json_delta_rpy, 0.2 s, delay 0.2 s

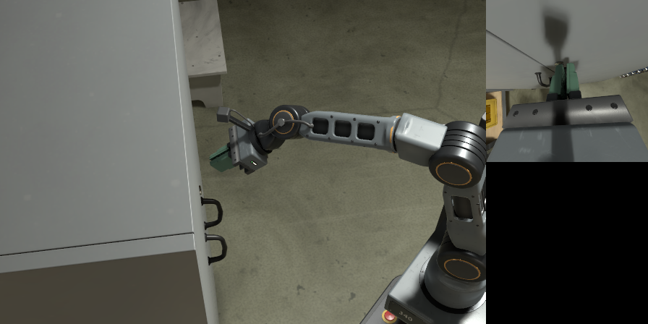R 271 -504 1224, 57 -57 -60, -72 -69 -3, 5. Camera 972 163 2640, -43 -37 -83, -62 79 -3

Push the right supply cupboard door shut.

{"arm": {"position": {"x": -25.0, "y": 29.3, "z": 0.0}, "rotation": {"roll": 2.4, "pitch": 2.4, "yaw": 0.0}, "grip": 0.67}}
